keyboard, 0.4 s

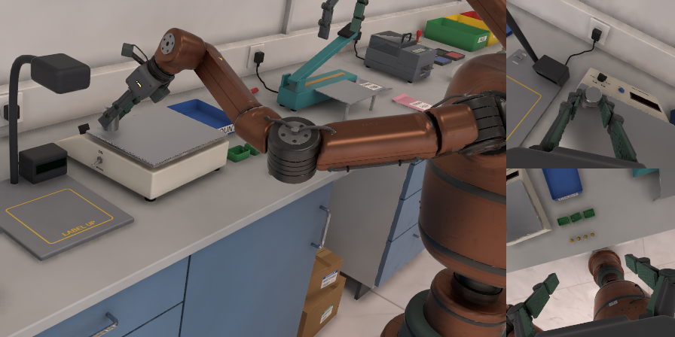R 280 395 1597, 0 100 0, 63 0 77, 138. L -242 631 1436, -56 79 25, 41 0 91, 40. Camera 781, 7 45 89, 99 -15 0

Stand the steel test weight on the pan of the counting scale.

L> f4 x39
